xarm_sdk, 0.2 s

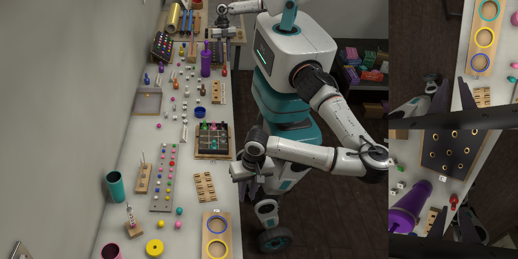R 154 -487 93, 0 42 -91, -100 0 0, 30. L 299 419 123, 0 0 -100, 100 5 0, 25. Base. Camera 578 1018 1029, -12 -72 -69, -99 17 0
right.set_servo_cartesian([153.7, -487.5, 92.7, 180.0, 25.1, -89.9])
right.set_gripper_position(201)
left.set_servo_cartesian([299.2, 419.1, 123.3, -179.8, 0.1, 92.9])
left.set_gripper_position(166)
base.move(0.0, 0.0, 0.0)

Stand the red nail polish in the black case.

right.set_servo_cartesian([153.7, -481.4, 79.7, 180.0, 25.0, -89.8])
left.set_servo_cartesian([299.5, 419.1, 123.2, -179.8, 0.0, 93.0])
